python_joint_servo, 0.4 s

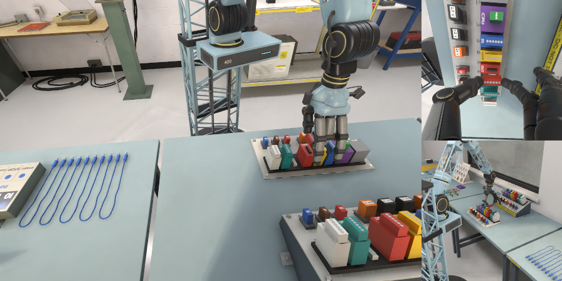R joints -3 30 -6 114 4 35 15, 652 -18 141, 0 -1 -100, 94 -34 0, 35, tips 0 -29 175, 30 95 176, 0 29 177, -30 96 176. Torso joints 517. Camera 964 -509 585, -67 30 -68, 44 90 -3
arm.servo_j([-0.057, 0.528, -0.105, 1.996, 0.078, 0.619, 0.254])
arm.gripper.move(0.035)
arm.move_thumb(0.000, -0.029, 0.175)
arm.move_index(0.030, 0.095, 0.176)
arm.move_middle(0.000, 0.029, 0.177)
arm.move_ring(-0.030, 0.096, 0.176)
torso.move(0.517)

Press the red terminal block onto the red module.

arm.servo_j([-0.064, 0.564, -0.102, 1.991, 0.084, 0.587, 0.265])
arm.gripper.move(0.020)
arm.move_thumb(0.000, 0.000, 0.163)
arm.move_middle(0.000, -0.017, 0.155)
arm.move_ring(-0.030, 0.095, 0.176)
